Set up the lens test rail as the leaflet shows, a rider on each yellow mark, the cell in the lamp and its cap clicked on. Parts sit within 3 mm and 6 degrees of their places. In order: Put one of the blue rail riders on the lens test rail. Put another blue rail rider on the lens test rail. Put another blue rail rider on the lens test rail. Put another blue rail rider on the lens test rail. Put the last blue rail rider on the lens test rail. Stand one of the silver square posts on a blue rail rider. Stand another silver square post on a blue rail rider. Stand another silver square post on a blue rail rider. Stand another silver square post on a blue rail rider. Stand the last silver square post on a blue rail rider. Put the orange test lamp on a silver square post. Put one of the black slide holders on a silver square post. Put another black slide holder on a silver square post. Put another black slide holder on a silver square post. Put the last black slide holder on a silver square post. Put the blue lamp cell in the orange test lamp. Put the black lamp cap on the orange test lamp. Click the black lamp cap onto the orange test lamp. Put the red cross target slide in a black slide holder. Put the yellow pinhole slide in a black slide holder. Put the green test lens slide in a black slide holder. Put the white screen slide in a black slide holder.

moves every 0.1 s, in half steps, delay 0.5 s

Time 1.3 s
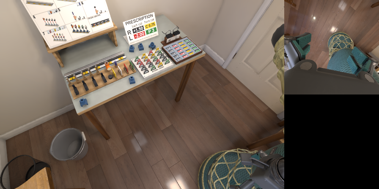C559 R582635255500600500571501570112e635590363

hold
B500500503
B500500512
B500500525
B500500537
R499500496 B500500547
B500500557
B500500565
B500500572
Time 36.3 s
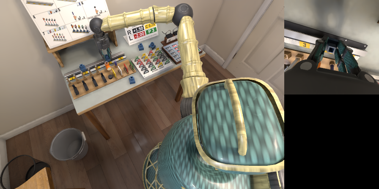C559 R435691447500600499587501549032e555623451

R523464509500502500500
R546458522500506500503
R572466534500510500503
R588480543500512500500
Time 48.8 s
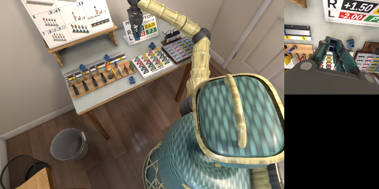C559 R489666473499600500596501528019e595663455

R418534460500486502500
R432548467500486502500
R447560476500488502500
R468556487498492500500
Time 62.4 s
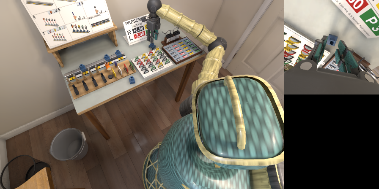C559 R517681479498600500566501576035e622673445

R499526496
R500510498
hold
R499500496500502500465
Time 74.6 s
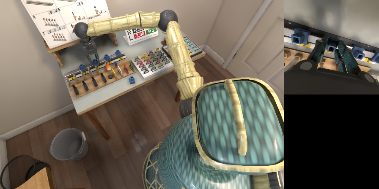C559 R416690435499600499587501549032e536630451

R500488498
R500474498
R500470498
R503472497
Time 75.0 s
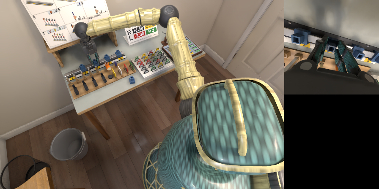C559 R416690435499600499587501549032e536623448

R516460490500504500500
R534444479500506500500
R561444465500508500500
R581460452500508500503
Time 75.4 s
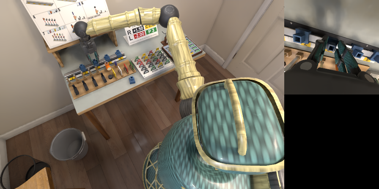C559 R416688435499600499587501549032e536622448

R592476447500510500500
R596484446500510498500
R596492444500510498500
R595498442500510498500
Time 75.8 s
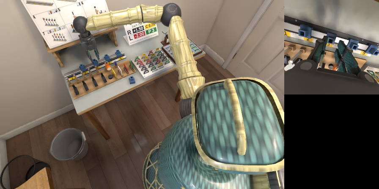C559 R420679433499600499588501547032e540620448

R598504444500512498500
R598510444500512498500
R596516444498510499500
R592522445497510497500
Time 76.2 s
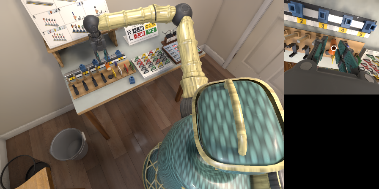C559 R439673423498600500591502541035e556623452

R587530450499508496500
R576536455500508498500
R554536468
R527530483500504498500
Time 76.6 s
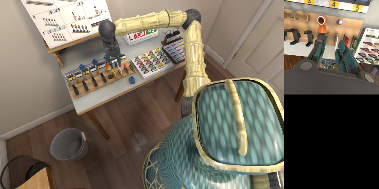C559 R460673411498600500594502533035e572633455

R508518492
R503508495
hold
R500500500
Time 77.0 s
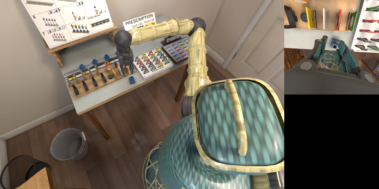C559 R478679401498600500596502527035e583648456

hold
hold
R500510502
R499522502498500499500
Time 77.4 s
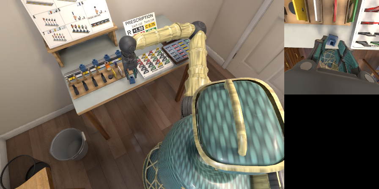C559 R482684398499600500597501525035e585652457

R500532502
R500536500
R500526498
R500512498
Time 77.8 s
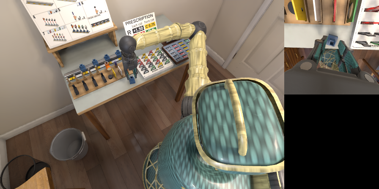C559 R482684398499600500597501525035e585652457

hold
hold
R500500500500500500465
hold
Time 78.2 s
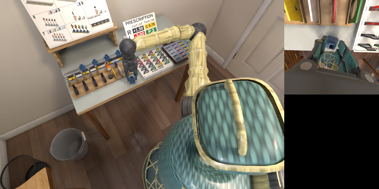C559 R482690399500600499597501525035e586655457

hold
hold
hold
hold
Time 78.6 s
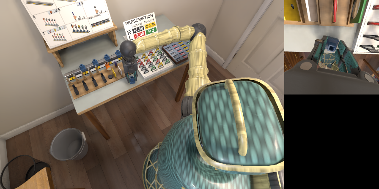C559 R482692399499600499597501525035e586656457

R500498498
hold
hold
Re504492499
hold
Re506484499
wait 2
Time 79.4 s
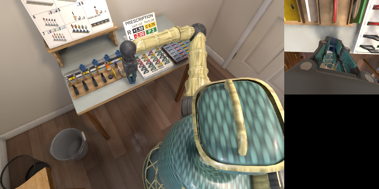C559 R482692399499600499597501525019e586656457

Re504490499
hold
hold
hold
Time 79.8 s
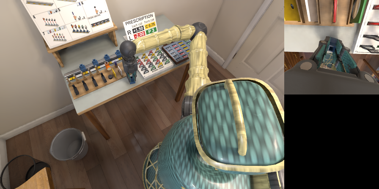C559 R482692399499600499597501525019e586654457

hold
R500488498
R500476498
R500468498
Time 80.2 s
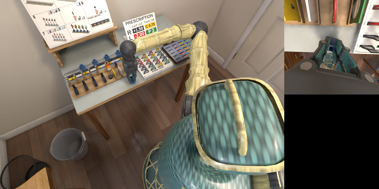C559 R482692399499600499597501525019e587652456

R498464500e494490499
R484448502500498500500e482476500
R466432504500496500500e468446497
R438430507502494500500e453408491
R416440508500494500500
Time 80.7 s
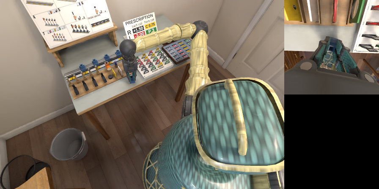C559 R482690399499600499597501525019e587650456

R402454511500494502500
R397464515500494502500
R395474515500492502500
R390480514500492502500
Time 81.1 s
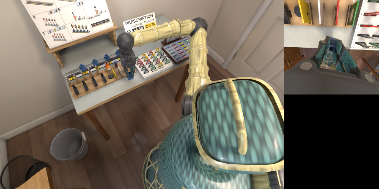C559 R478679400499600499596501527019e583644456

R390486514500494502500
R391490516501494504500
R389494516501492504500
R389498516500492502500e409462462
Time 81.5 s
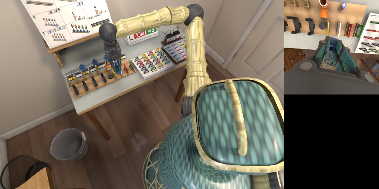C559 R458668402500600499595500531019e568621451

R391504516502494501500e406468461
R391508516502494501500e407482463
R391514516500492502500e405494463
R391520516500492502500
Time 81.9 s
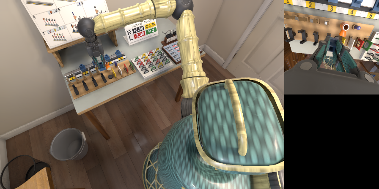C559 R434665405500600498593501536019e549608444

R395528515503494503500
R399536516503494503500
R411550515500494502500
R427560513500496502500
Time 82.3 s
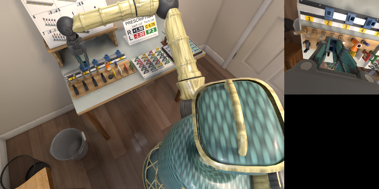C559 R410665408500600499591500542019e527602436

R457554510
R485538506502498501500
R499518504
R500506502
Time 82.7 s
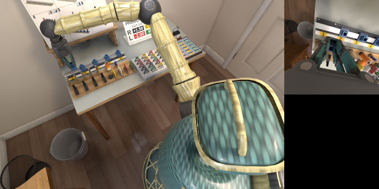C559 R387671411500600499588501547019e506604428

hold
hold
hold
R500508500
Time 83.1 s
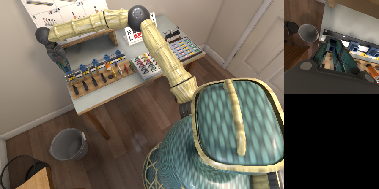C559 R377682412500600499587501549019e496610425

R498518500498500500500
R498522500
R498518500
R500514498
R501512498
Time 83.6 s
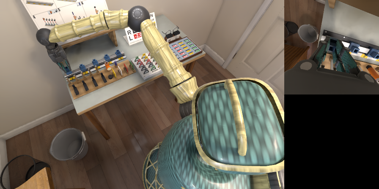C559 R377683413500600499587501549019e496610425

R502510500
R500508500
hold
hold
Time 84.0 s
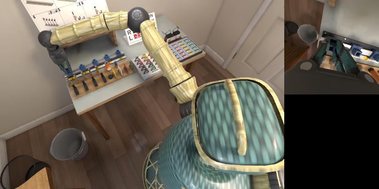C559 R376687413499600498587501549019e495612426

R500500500
hold
R500500500500500500512
hold
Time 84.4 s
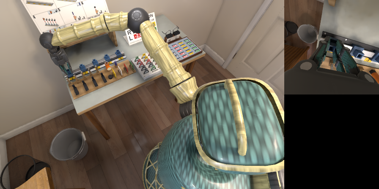C559 R376689413499600498587501549019e495613426

hold
hold
hold
hold
R500488498
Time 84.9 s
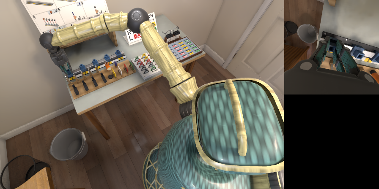C559 R376690413500600498587501549024e495614426

R501476498
R501474498
R501476498502500501500
R502470489505500503500
R507458476507500502495
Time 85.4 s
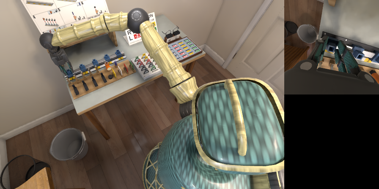C559 R376690413500600498587501549032e495614426

R514454454510500506500
R516456439512500507500e518448481
R517464434512500507500e515450478
R516470437512500505500e512462481
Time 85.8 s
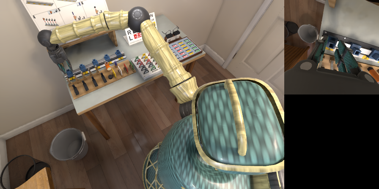C559 R376684412499600499587501549032e496612426

R512484456507500502500e507476488
R508490475502500501500e502486493
R503496489
hold
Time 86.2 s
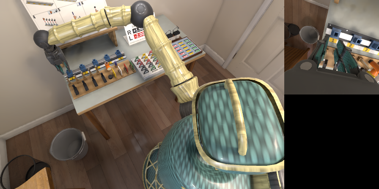C559 R379675402494600507587502549027e499604423

R500500498
hold
hold
hold
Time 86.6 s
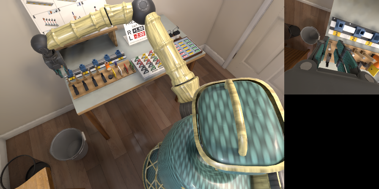C559 R382672394492599511587502549027e501597420

R500510498502500500500
R500524498
R500538498
R500542498
R500530498
R501512498
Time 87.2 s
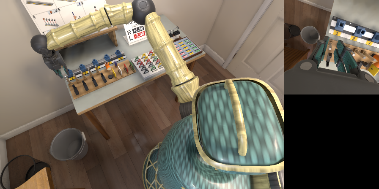C559 R382672394492599511587502549027e501597420

R501502498
hold
R500500500500500500473
hold
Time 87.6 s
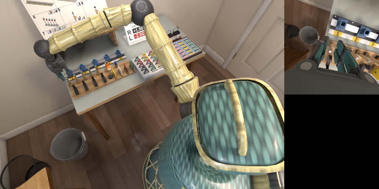C559 R382679393492599512587501549027e500600421

hold
hold
hold
hold
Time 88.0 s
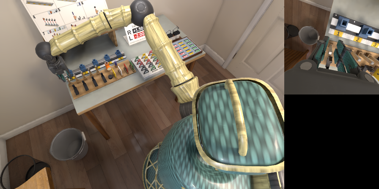C559 R382681393492599512587501549027e499600421

R500486498
R500474498
R500460498
R499452504
R490454533
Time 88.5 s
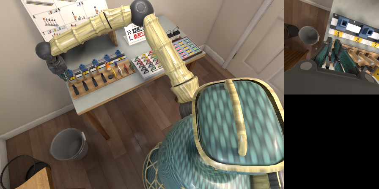C559 R382681393492599512587501549009e499600421

R481462566
R475476586
R474484587
R480488562
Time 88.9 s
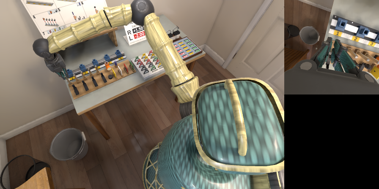C559 R382675393492599512587501549009e500599420

R489492538
R495496515
R497498505
hold
